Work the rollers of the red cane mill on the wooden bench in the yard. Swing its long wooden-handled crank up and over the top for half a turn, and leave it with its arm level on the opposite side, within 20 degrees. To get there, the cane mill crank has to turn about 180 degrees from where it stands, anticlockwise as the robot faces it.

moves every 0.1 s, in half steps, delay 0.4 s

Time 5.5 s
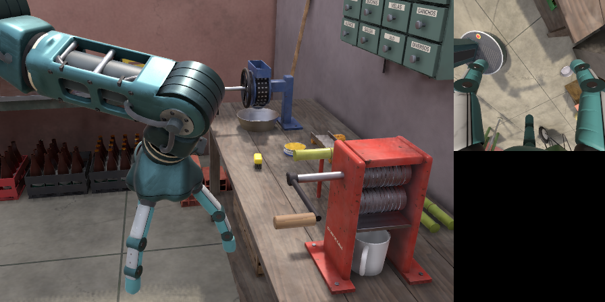C523 R479589378500600500557500418148t500416653i573542653m427542653e429511379

hold
R502502501501500498500
R509510508506500495500
R519526518512498486500
R532542531520498477500
R541550543527498468500
R547556552533496459500e479588498
R551550557536498454500e466612501
R545546558538500448500e456622501
R542532553537502446500e448604506
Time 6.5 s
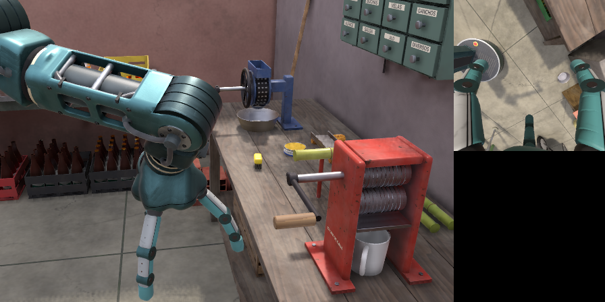C523 R483593381509599508558501418148t500416653i573542653m427542653e428516379

R531520548536504444500
R519506540532506447500
R509496530527508450500
R500490522522508457500
R495488514518506466500
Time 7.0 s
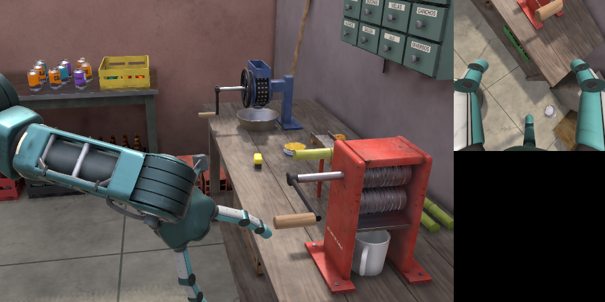C523 R497605396547580536559502419148t500416653i573542653m427542653e419541380

R494490508513506477500
R496494502507504486500
hold
R500500500
hold
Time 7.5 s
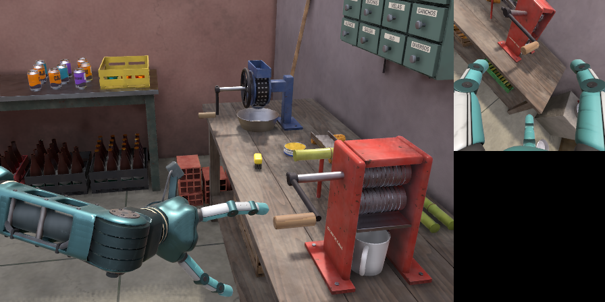C523 R500603404576545547554497416148t500416653i573542653m427542653e405561382

hold
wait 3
R500498500e497508501
Re497514501
Re497518501
Re497520501
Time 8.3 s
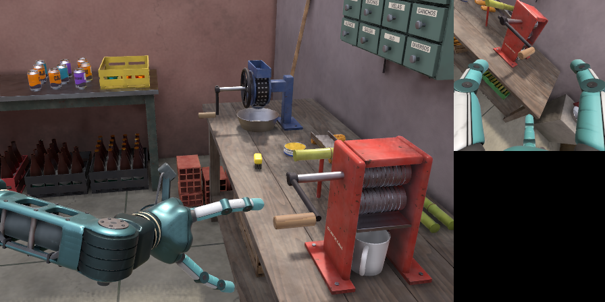C523 R499602404579539547552496415148t500416653i573542653m427542653e402564383

Re497522501
Re497524501
Re497526501
Re497528501
Re497530501
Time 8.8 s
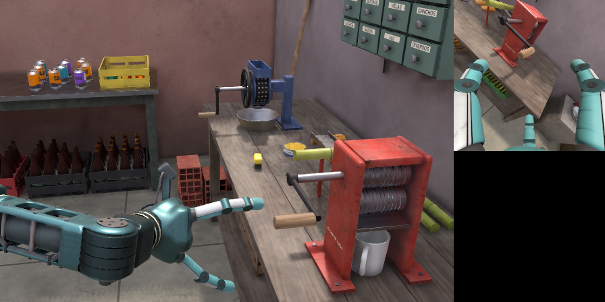C523 R499602404579539547552496415148t500416653i573542653m427542653e401567383

Re497532501
Re500534500
Re500536500
Re501536498
R500498500e503536499
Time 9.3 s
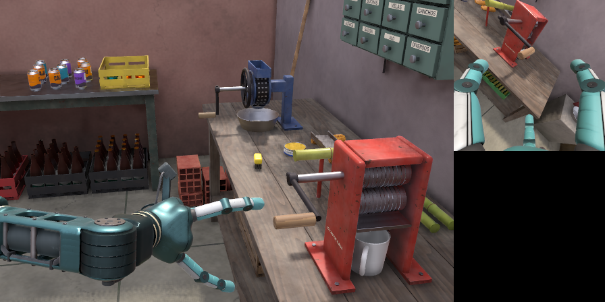C523 R499602404579539547552496415148t500416653i573542653m427542653e400574383

Re504536498
Re504538498
Re506538499
Re507536497
Re507534497
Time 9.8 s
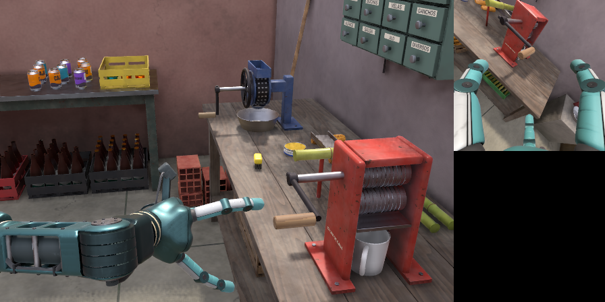C523 R499602404579539547552496415148t500416653i573542653m427542653e400583383

Re509532497
Re509532497
Re509532497
Re509532497
Re511530495
